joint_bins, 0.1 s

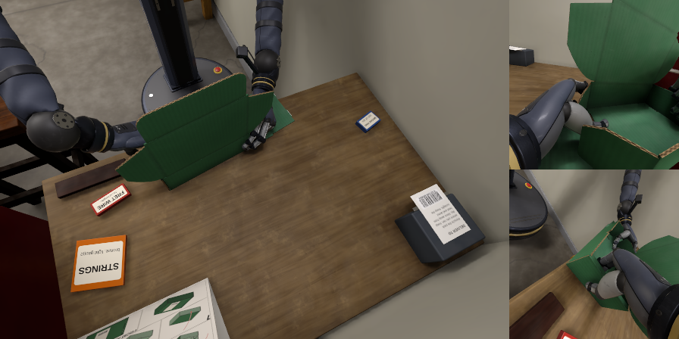R joints 60 33 -84 40 125 -65 -123, 598 -260 35, 23 7 -97, -29 96 0, 5, tips 16 34 125, 23 56 125, 6 52 124, -10 43 54, -22 42 51. L joints 35 4 -57 36 11 20 74, 645 -44 20, 26 -81 -53, -93 -7 -36, 55, tips 22 -16 124, 23 -88 125, 6 -83 125, -10 -41 62, -22 -40 56. Torso joints 803. Base. Camera 957 -207 631, -32 23 -92, 48 87 5

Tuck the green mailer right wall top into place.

128 125 128 121 127 124 122 0 128 128 128 128 128 128 128 128 128 128 128 128 128 128 128 120 129 138 139 128 121 118 156 128 128 128 128 128 128 128 127 128 128 128 129 128 128 128 128 128 128 128
